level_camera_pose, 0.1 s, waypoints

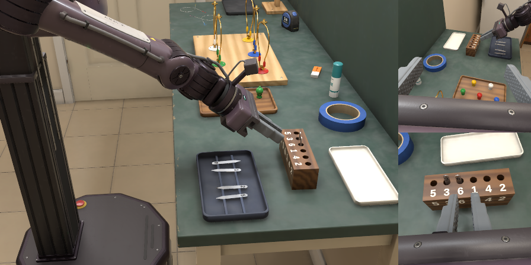R 147 528 827, 78 63 3, 3 1 -100, 16. L 90 302 1296, 31 29 -90, -95 9 -30, 110. Camera 615, -1 53 85, 100 2 0
R537632457578563503503501400016 L522575574531529410405509470110

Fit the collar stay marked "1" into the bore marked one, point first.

R533632456561579502502500400016
